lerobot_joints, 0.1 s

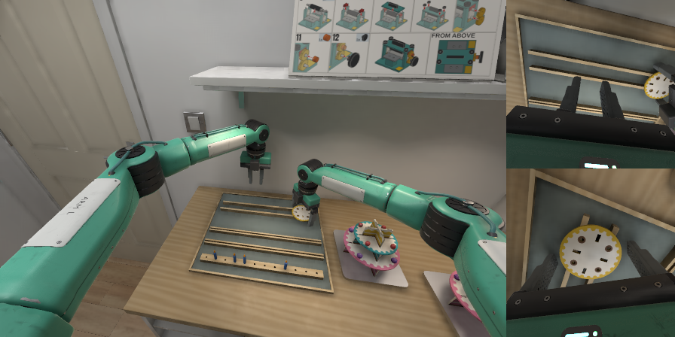R joints 82 17 -95 63 86 -79 -74, 726 -99 26, 0 0 -100, -86 -51 0, 105. L joints 90 15 -92 57 91 -89 43, 755 98 147, 0 -1 -100, 2 -100 1, 30. Torso joints 664. Base. Camera 146 14 614, 82 13 -55, 15 -99 0
{"right_j1.pos": 81.7, "right_j2.pos": 17.1, "right_j3.pos": -95.2, "right_j4.pos": 62.6, "right_j5.pos": 86.1, "right_j6.pos": -79.3, "right_j7.pos": -74.1, "right_grip.pos": 96, "left_j1.pos": 90.4, "left_j2.pos": 14.8, "left_j3.pos": -91.6, "left_j4.pos": 57.1, "left_j5.pos": 91.2, "left_j6.pos": -88.6, "left_j7.pos": 43.4, "left_grip.pos": 27, "t1.pos": 664.2, "forward.pos": 0.0, "left.pos": 0.0, "turn_left.pos": 0.0}

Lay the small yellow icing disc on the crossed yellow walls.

{"right_j1.pos": 81.6, "right_j2.pos": 17.0, "right_j3.pos": -95.2, "right_j4.pos": 62.4, "right_j5.pos": 86.1, "right_j6.pos": -79.4, "right_j7.pos": -74.2, "right_grip.pos": 72, "left_j1.pos": 90.4, "left_j2.pos": 14.8, "left_j3.pos": -91.6, "left_j4.pos": 57.1, "left_j5.pos": 91.3, "left_j6.pos": -88.6, "left_j7.pos": 43.4, "left_grip.pos": 27, "t1.pos": 664.1, "forward.pos": 0.1, "left.pos": 0.1, "turn_left.pos": 0.0}
